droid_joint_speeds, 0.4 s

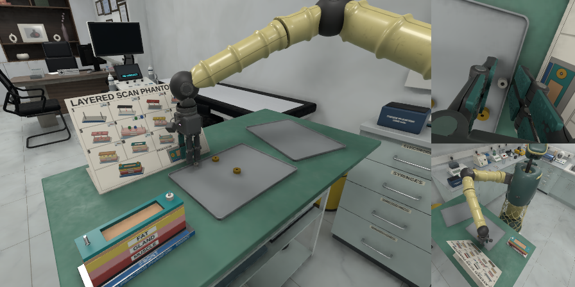R joints 115 27 51 88 -65 -66 -22, 835 -126 62, 0 0 -100, 94 -35 0, 28. Torso joints 627. Camera 404 385 431, 48 -75 -44, -85 -53 -2

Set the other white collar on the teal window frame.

[-0.01, 0.01, -0.01, -0.03, 0.00, 0.01, -0.03, 0.75, 0.000]
